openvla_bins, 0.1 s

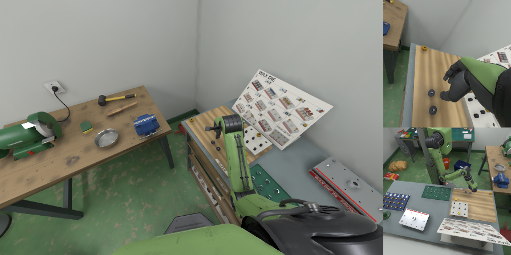R 136 31 685, 1 64 77, 6 -77 64, 32, tips 15 23 124, 23 70 126, 6 70 125, -10 40 66. Base. Camera 648, 0 -64 -77

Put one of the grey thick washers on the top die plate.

128 128 128 128 128 128 85 128 128 128 128 128 128 128 128 128 128 128 128 128 128 128
